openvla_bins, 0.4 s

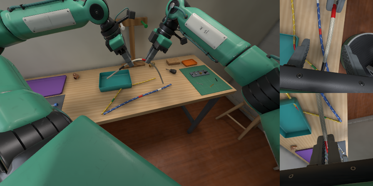R 37 -154 517, -48 66 57, 21 72 -66, 6. L -46 -149 500, 42 55 72, 20 72 -66, 60. Camera 1355, 0 -68 -73

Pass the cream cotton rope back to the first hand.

128 128 128 128 128 128 1 132 134 133 128 128 128 140
